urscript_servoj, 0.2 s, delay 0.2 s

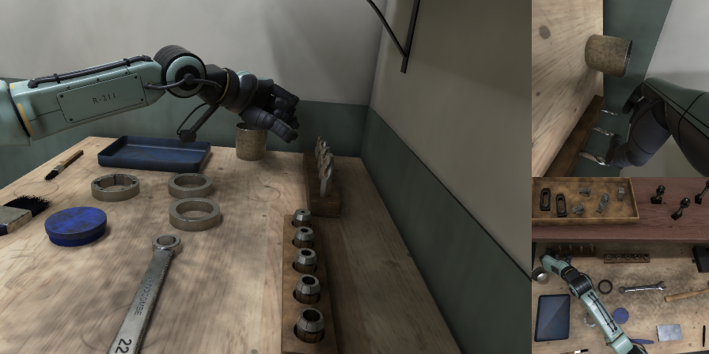R joints -79 35 68 7 -33 -78, 261 820 88, 65 61 -45, -66 75 4, 29, tips 21 23 131, 22 90 132, 8 52 90, -13 48 80. Torso joints 657. Camera 762 264 294, -67 64 -38, 67 74 7
servoj([-1.3724, 0.6137, 1.1903, 0.1170, -0.5750, -1.3631])
rq_move(192)
set_thumb([0.021, 0.023, 0.131])
set_index([0.022, 0.090, 0.132])
set_middle([0.008, 0.052, 0.090])
set_ring([-0.013, 0.048, 0.080])
set_torso([0.657])

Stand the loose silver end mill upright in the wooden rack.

servoj([-1.4219, 0.5317, 1.4362, 0.0212, -0.7355, -1.2637])
rq_move(181)
set_thumb([0.020, 0.020, 0.134])
set_index([0.021, 0.093, 0.135])
